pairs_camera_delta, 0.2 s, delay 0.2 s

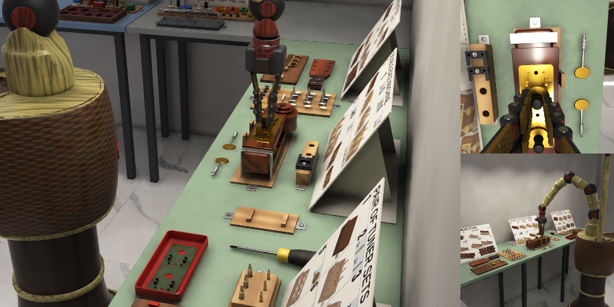R 86 -96 1558, 1 88 47, -97 -11 22, 16. Camera 779, 0 -88 -47

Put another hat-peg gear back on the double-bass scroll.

position x=+0 y=+3 z=+1 rotation rx=+0.0 ry=+0.0 rz=+0.1 grip=+12
